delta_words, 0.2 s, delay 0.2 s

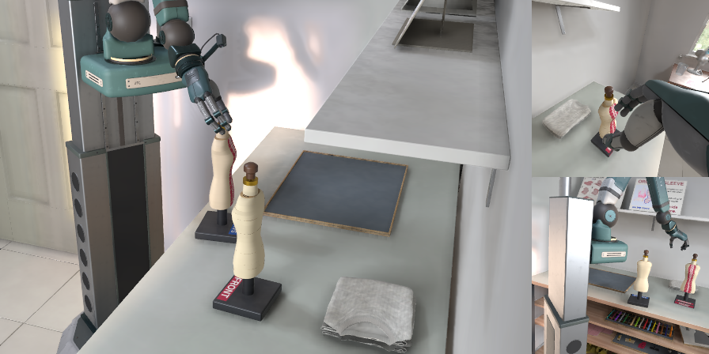R -75 487 1340, 57 82 -7, -11 -1 -99, 45, tips 15 17 124, 23 77 125, 6 77 126. Base. Camera 861, 1 42 91, 100 -3 0

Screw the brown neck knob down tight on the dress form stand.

R away 1 tipaway 0t500500500 B500500500
